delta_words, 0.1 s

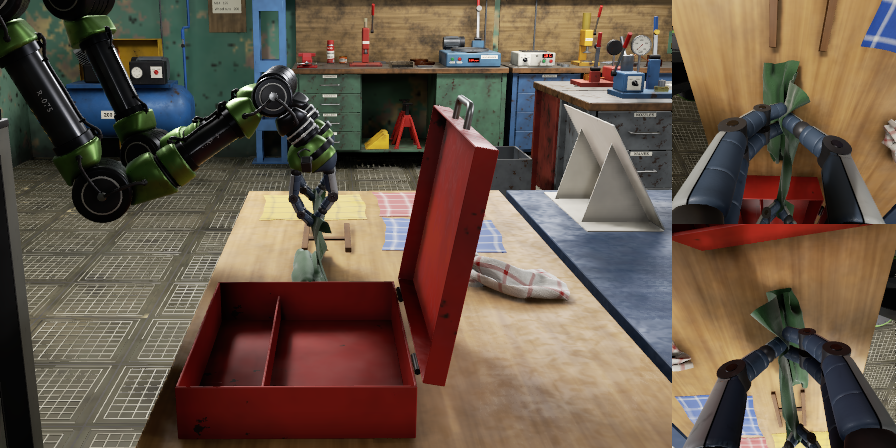R -43 385 1448, 2 100 0, -100 2 2, 0, tips 0 -5 146, 12 7 148, -12 6 146. L -48 384 1643, 2 100 0, 100 -2 -2, 0, tips 0 6 146, 12 -6 148, -12 -5 147. Base. Camera 545, 0 27 96, 100 0 0

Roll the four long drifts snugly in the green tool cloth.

R left 29 down 5 away 1 tipright 2t500518490i500482492m500487494 L left 29 down 6 away 1 tipright 2t500482491i500516493m500515493 B500500500
